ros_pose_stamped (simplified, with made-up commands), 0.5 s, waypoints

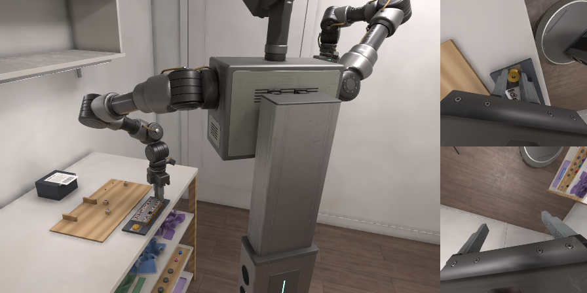R 419 -447 491, 0 0 -100, 0 100 0, 110. L 354 321 31, 0 0 -100, -92 -40 0, 24. Base. Camera -763 423 742, 87 -29 -39, -29 -95 4
right_pose: {position: {x: 0.4190, y: -0.4473, z: 0.4907}, orientation: {x: 0.000, y: -1.000, z: 0.000, w: 0.000}}
right_gripper: {position: 0.1100}
left_pose: {position: {x: 0.3541, y: 0.3215, z: 0.0309}, orientation: {x: 0.837, y: -0.547, z: -0.001, w: 0.001}}
left_gripper: {position: 0.0241}
base: {forward: 0.0000, left: 0.0000, turn_left: 0.000}

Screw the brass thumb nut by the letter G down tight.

right_pose: {position: {x: 0.4190, y: -0.4470, z: 0.4910}, orientation: {x: 0.000, y: -1.000, z: 0.000, w: 0.000}}
left_pose: {position: {x: 0.3545, y: 0.3211, z: 0.0308}, orientation: {x: 0.982, y: -0.188, z: -0.001, w: 0.002}}
left_gripper: {position: 0.0391}
base: {forward: 0.0000, left: 0.0001, turn_left: 0.000}
